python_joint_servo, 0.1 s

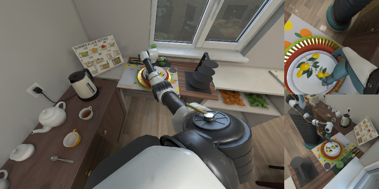R joints 49 21 50 12 -98 -146, 561 -490 110, 43 -48 -76, -51 57 -65, 96, tips 15 -9 124, 21 103 125, 4 104 125, -13 104 122, -28 102 103. Torso joints 451. Base. Camera 56 -46 681, 51 -33 -79, -54 -84 0
arm.servo_j([0.859, 0.374, 0.868, 0.209, -1.708, -2.552])
arm.gripper.move(0.096)
arm.move_thumb(0.015, -0.009, 0.124)
arm.move_index(0.021, 0.103, 0.125)
arm.move_middle(0.004, 0.104, 0.125)
arm.move_ring(-0.013, 0.104, 0.122)
arm.move_little(-0.028, 0.102, 0.103)
torso.move(0.451)
base.move(0.000, 0.000, 0.000)

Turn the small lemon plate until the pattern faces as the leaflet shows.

arm.servo_j([0.794, 0.377, 1.009, 0.203, -1.730, -2.522])
arm.move_thumb(0.015, -0.010, 0.124)
arm.move_ring(-0.013, 0.104, 0.121)
arm.move_little(-0.028, 0.103, 0.103)
